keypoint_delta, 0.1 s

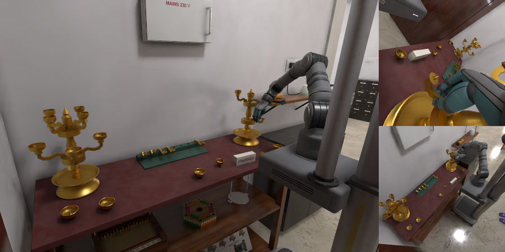R 391 363 1205, -16 98 9, -81 -8 -59, 2, tips 13 32 104, 20 47 106, 6 47 105. Base. Camera 523, 0 32 95, 100 -1 0

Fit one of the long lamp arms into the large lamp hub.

R504500503494500496502501500t501517493i498488495m499490495 B500500500
